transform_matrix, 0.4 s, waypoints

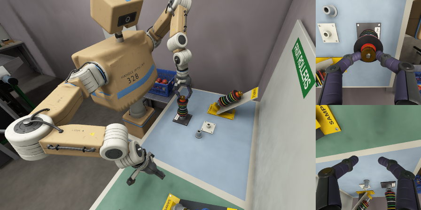R 380 -346 105, 9 33 -94, -97 26 0, 39, tips 0 -28 146, 0 27 146. L 328 61 185, 0 0 -100, -100 -4 0, 23, tips 0 20 145, 0 -20 146. Base. Camera 587 -558 704, -44 62 -65, 86 50 -11
right matrix: -0.244 -0.966 0.085 0.380 -0.907 0.258 0.332 -0.346 -0.343 0.004 -0.939 0.105; gripper: 0.039; thumb: 0.000 -0.028 0.146; index: 0.000 0.027 0.146
left matrix: 0.039 -0.999 0.003 0.328 -0.999 -0.039 0.005 0.061 -0.005 -0.003 -1.000 0.185; gripper: 0.023; thumb: 0.000 0.020 0.145; index: 0.000 -0.020 0.146
base: 0.000 0.000 0.000

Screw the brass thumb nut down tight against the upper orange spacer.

right matrix: -0.229 -0.970 0.086 0.379 -0.910 0.244 0.334 -0.347 -0.345 -0.002 -0.939 0.106; gripper: 0.038
left matrix: -0.058 -0.998 0.002 0.328 -0.998 0.058 0.005 0.061 -0.006 -0.002 -1.000 0.186; gripper: 0.009; thumb: 0.000 0.011 0.142; index: 0.000 -0.006 0.142
base: 0.000 0.000 -0.001
